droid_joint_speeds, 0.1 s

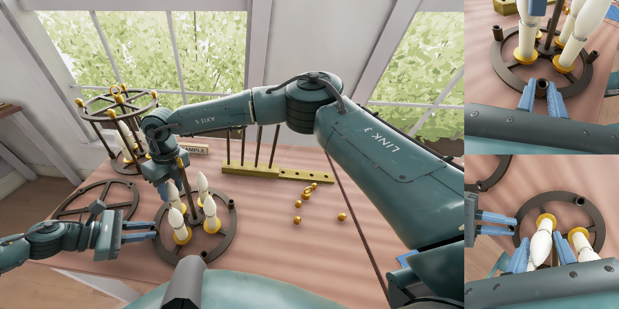R joints 97 0 -106 76 -72 72 27, 440 89 116, -9 10 -99, 69 -71 -14, 41. L joints 67 69 -106 109 -27 28 -102, 382 163 33, 15 -85 -50, -98 -18 0, 20. Torso joints 380. Base. Camera 112 -18 517, 74 -16 -66, -21 -98 0

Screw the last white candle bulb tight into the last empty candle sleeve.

[-0.14, -0.13, 0.16, -0.33, 0.01, 0.42, -1.84, 0.63, 0.00, 0.00, 0.00, 0.00, 0.00, 0.00, 0.00, 0.86, 0.000, 0.000, 0.000, 0.00]
